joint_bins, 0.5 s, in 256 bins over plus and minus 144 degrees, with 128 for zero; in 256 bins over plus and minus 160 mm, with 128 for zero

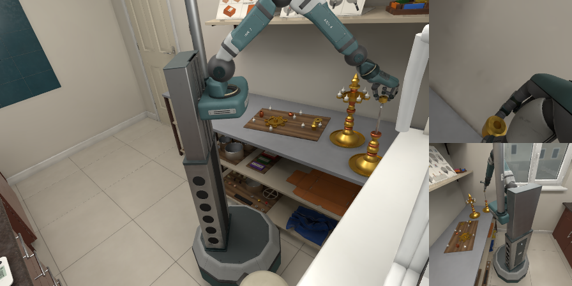R joints 1 39 100 0 28, 699 24 356, 12 29 -95, 92 -39 0, 13, tips 15 28 124, 15 66 125, 6 45 63. Torso joints 810. Base. Camera 244 -1036 865, -21 82 -53, 98 15 -15

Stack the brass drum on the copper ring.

128 129 128 127 128 0 127 128 128 128 128 128 128 128 128 128 128 128 128
